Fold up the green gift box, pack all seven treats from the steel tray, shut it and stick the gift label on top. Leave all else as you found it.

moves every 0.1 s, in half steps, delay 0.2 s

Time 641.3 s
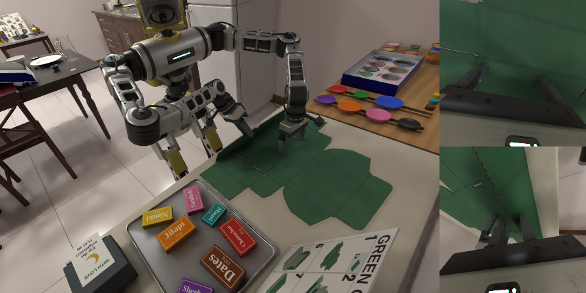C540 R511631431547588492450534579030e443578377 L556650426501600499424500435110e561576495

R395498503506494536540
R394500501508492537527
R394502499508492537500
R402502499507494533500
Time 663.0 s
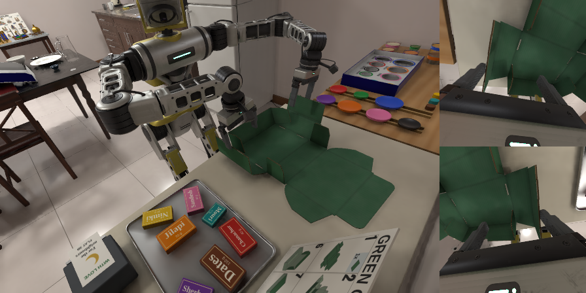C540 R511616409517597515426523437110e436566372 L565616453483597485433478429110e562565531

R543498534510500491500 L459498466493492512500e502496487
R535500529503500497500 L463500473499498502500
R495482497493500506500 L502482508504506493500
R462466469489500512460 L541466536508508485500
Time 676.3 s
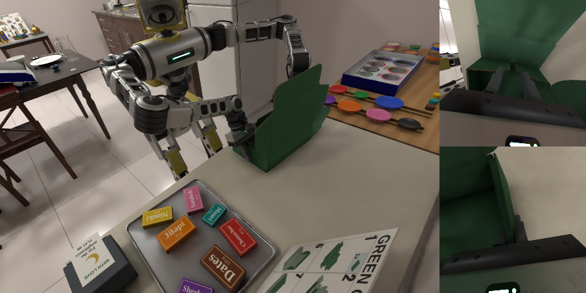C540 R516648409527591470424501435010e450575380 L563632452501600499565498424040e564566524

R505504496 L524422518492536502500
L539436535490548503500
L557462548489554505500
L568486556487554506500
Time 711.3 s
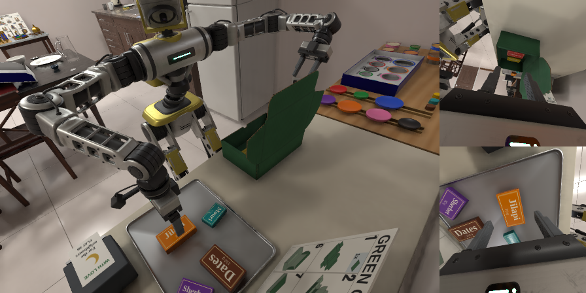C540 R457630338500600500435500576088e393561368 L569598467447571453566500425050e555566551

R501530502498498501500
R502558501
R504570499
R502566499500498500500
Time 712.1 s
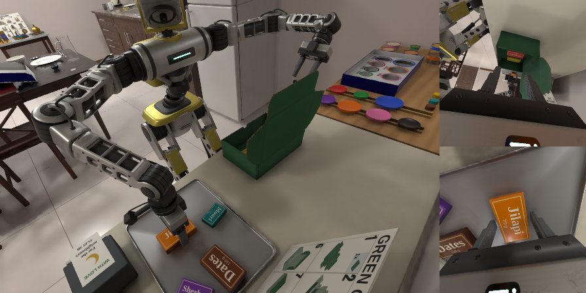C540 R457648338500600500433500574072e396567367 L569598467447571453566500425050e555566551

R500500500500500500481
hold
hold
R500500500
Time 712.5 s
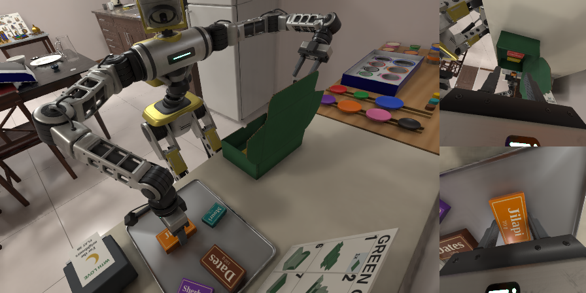C540 R457648338500600500433500574057e396568367 L569598467447571453566500425050e555566551

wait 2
R500456500
R501410502500496500500e484462502
R505392511500476500500e483454505
R514404527502454499500
R526432553502444499500
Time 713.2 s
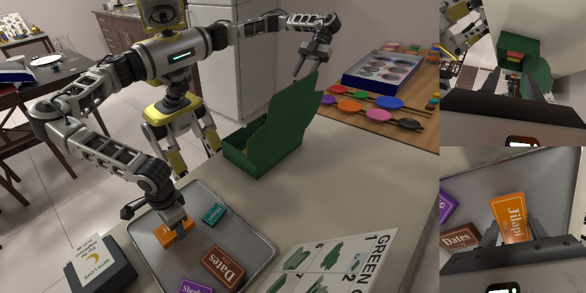C540 R457635338500600499430500572057e393561368 L569598467447571453566500425050e555565551

R538456576500440500500
R544478589501440502500
R547488593501440502500
R549494592500440500500e541486497
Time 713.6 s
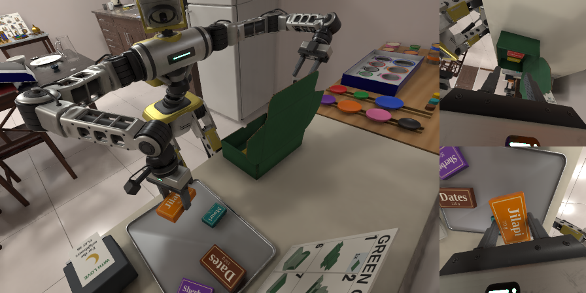C540 R464622352500600499407500536057e395557368 L569598467447571453566500425050e555565551

R549494592502442499500
R555494590502442499500
R562496586502440499500
R569496580500440500500
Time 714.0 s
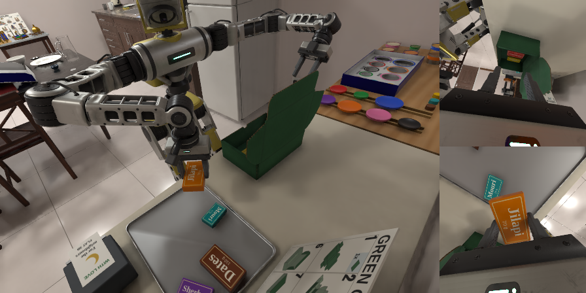C540 R475620372500600500400500491057e405555367 L569598467447571453566500425050e555566551

R571496575500442500500
R575496572502446499500e588494517
R580496569501454498500e590494524
R579496567499474498500e590496531
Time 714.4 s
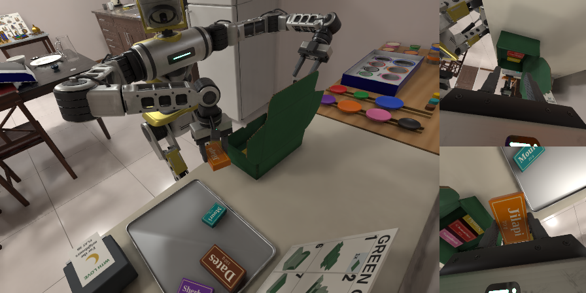C540 R490620390499600500415499447057e425554369 L569598467447571453566500425050e555565551

R577496567
R580496569
R580498569
R579502567
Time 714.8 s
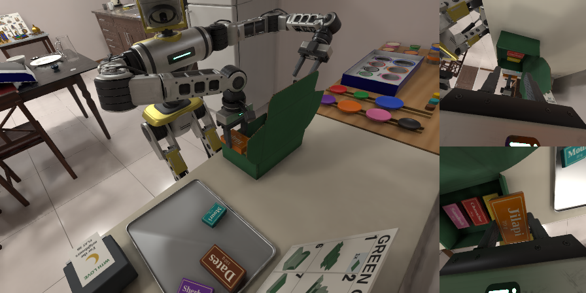C540 R508619405500600500425500434057e445554378 L569598467447571453566500425050e555565551

R574512564
R558544552
R541574534
R521594515
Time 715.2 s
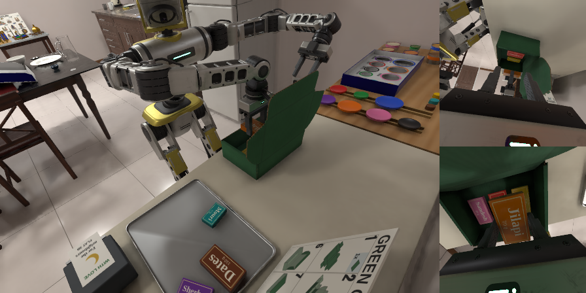C540 R524621420500600500425500434057e461558390 L569598467447571453566500425050e555565551

R504598501
R499570496
R499534498500500500515
R500510500500500500509
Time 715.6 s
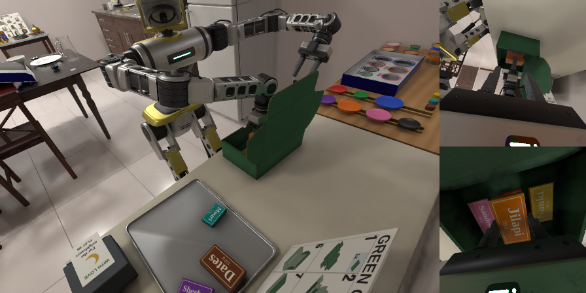C540 R528641423500600500425500434057e465569394 L569598467447571453566500425050e555565551

hold
R499502498
hold
hold
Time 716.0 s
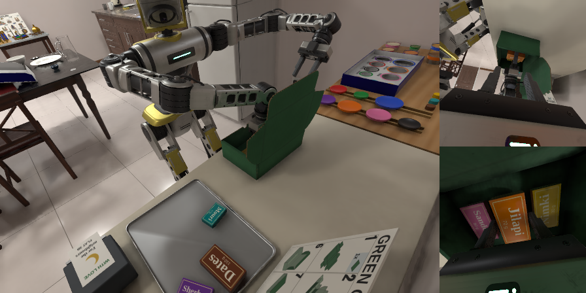C540 R528643423500600500425500434066e465569394 L569598467447571453566500425050e555565551

hold
R500454500
R495410497
R482402487e477436477
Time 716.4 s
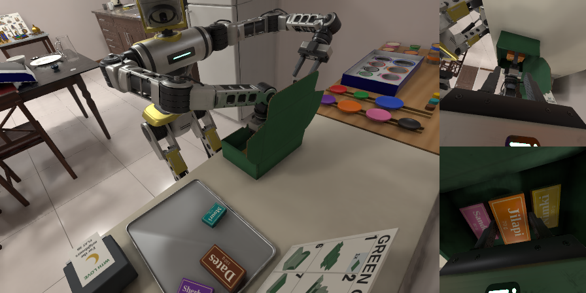C540 R528640423500600500425500434066e465567393 L569598467447571453566500425050e555565551

R463418473
R442446456
R426476444
R417494436
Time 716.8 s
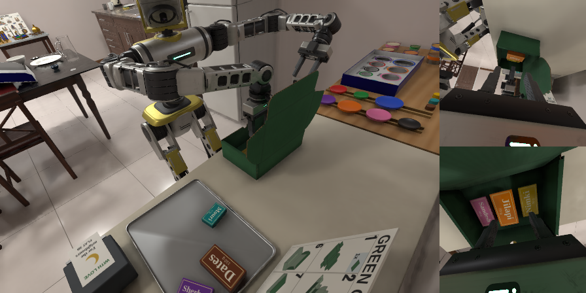C540 R521622417501600500425500434066e456556386 L569598467447570453566500425050e555565551

R415498437500502500500
R416500439504518499500
R418500438508536498514
R420500440511550495500
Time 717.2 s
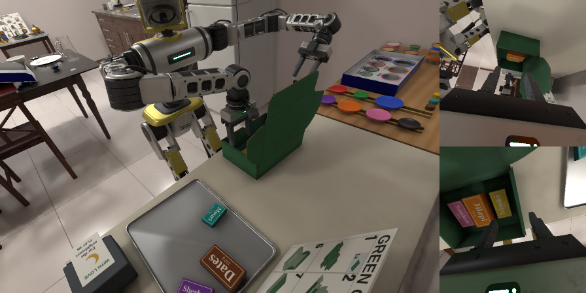C540 R502621403502600501421502439066e436554373 L569598467447570453566500425050e555565551

R421498441512558492500e382502473
R422500439512560492500e381504484
R428500435513560494500e384510494
R438502428513560494500
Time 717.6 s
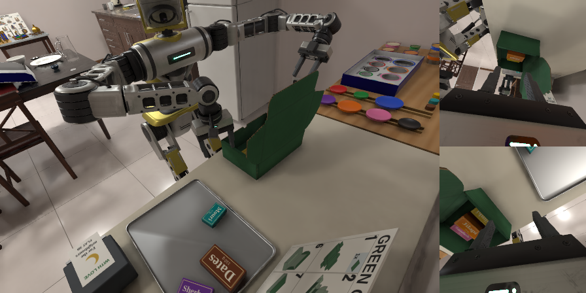C540 R484620390509599508403511477080e410556367 L569598467447570453566500425050e555565551

R450504419512560492500
R466508410512560492500
R481512405514560492500
R493512404512562492500
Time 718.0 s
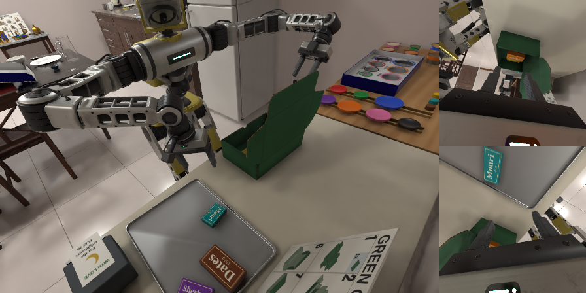C540 R473621372520597511404517524080e391560368 L569598467447570453566500425050e555566551

R499512402512562492500
R501512402512560492500e500504500
R502514404512560492500
R502512404510560493500
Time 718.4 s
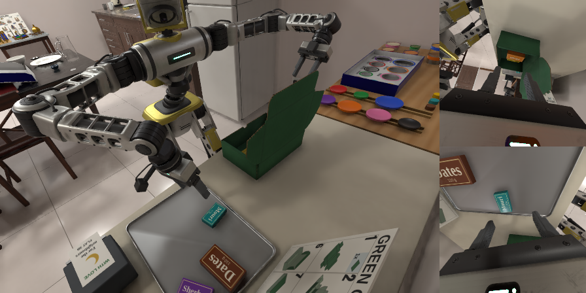C540 R472624350531595510428517567080e388562369 L569598467447571453566500425050e555566551

R502514404510560493500
R504512403512560490500
R502512404512560490500
R502512404510562493500
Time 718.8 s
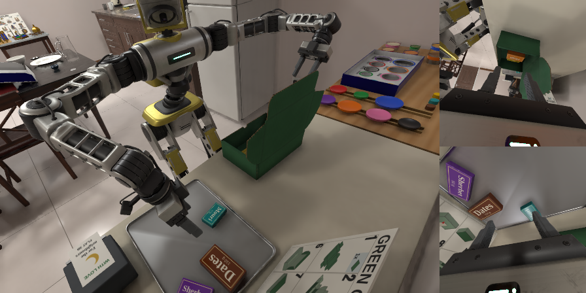C540 R473627329539592502467512594080e392565368 L569598467447571453566500425050e555566551

R504514403510562493500
R503514401510560493500
R503512410510556493500
R503506445507534494500
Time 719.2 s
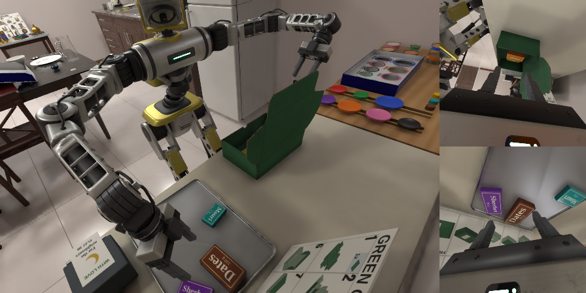C540 R473630307543590491514503599080e403568366 L569598467447571453566500425050e555566551

hold
R499500498498502501500
R500500500
hold
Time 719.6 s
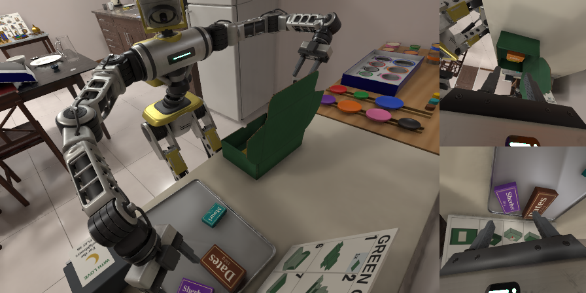C540 R473631300544589487529500596080e409570366 L569598467447571453566500425050e555566551

R502504499500500500484
R501528498
R503554497500502500500
R503566495
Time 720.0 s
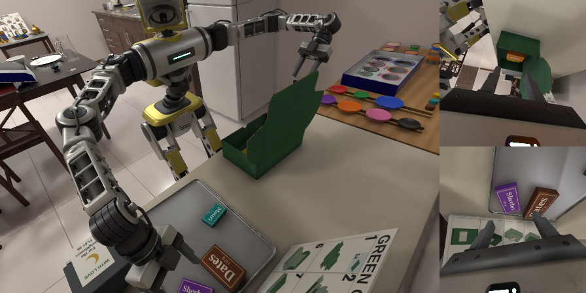C540 R473633300543589487530500596065e411572366 L569598467447571453566500425050e555566551

R499562498500502500500
R500544500
R500524500
hold
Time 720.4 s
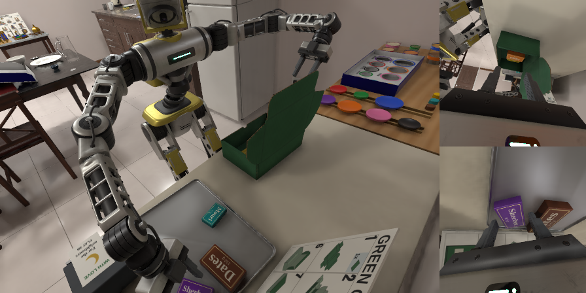C540 R473646299543589486531500595064e415579368 L569598467447571453566500425050e555566551

hold
R500500500500500500481
hold
hold
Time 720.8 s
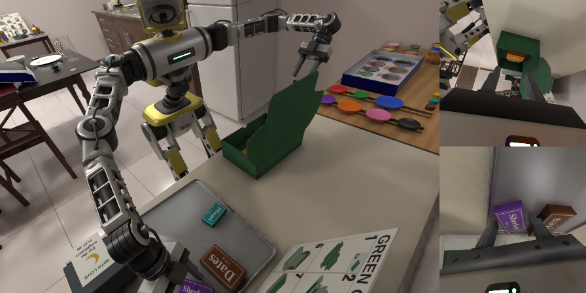C540 R473647299543589486531500595063e416579368 L569598467447571453566500425050e555566551

hold
hold
R500500500500500500495
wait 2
R502454499
R501408502
R499394517500504500500e443428491
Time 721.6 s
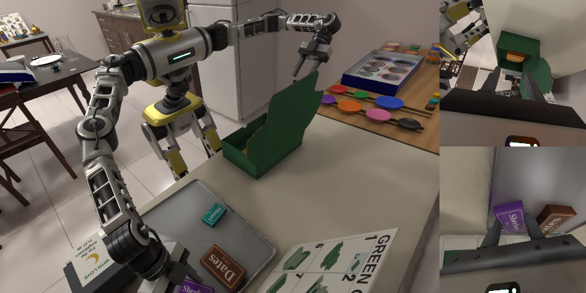C540 R474643299543589486531500595049e414577367 L569598467447571453566500425050e555566551

R502408537500508500500
R503438562500512500500
R505466582500514500500
R505486596502514499500
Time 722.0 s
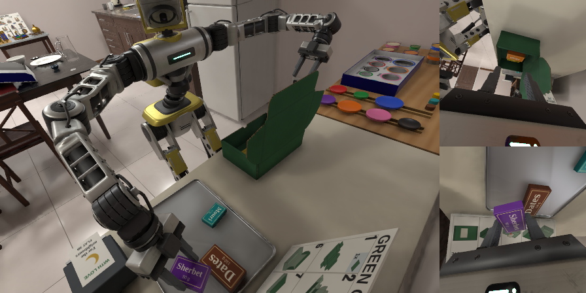C540 R474624307542589483537501593049e400563366 L569598467447570453566500425050e555566551

R507494604502514499500
R508496608502514499500
R508496608502516499500
R507498606502516499500
